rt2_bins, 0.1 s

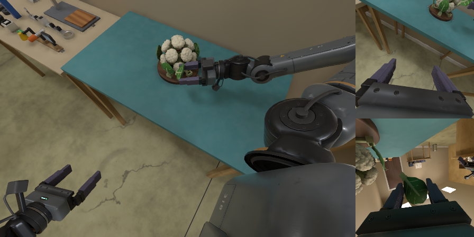R 371 -400 163, 86 48 -16, -50 87 -4, 59. L 464 69 126, 20 -72 -66, -94 -33 7, 94. Base. Camera 190 -52 609, 21 -36 -91, -87 -50 0

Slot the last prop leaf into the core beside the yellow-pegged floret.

0 123 115 124 145 137 111 99 128 128 128 128 128 128 0 128 128 128
